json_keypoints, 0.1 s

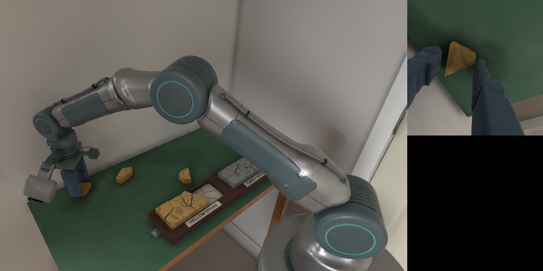R 712 166 30, 1 0 -100, -55 84 0, 50. Base. Camera 98 477 643, 42 -72 -55, -84 -53 5
{"arm": {"points": [711.3, 165.4, 149.8, 731.1, 136.5, 29.9, 692.9, 194.7, 29.8]}, "base": [0.0, 0.0, 0.000]}

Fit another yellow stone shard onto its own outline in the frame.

{"arm": {"points": [711.8, 164.5, 144.5, 731.7, 135.7, 24.5, 693.5, 193.8, 24.4]}, "base": [0.0, 0.1, 0.000]}
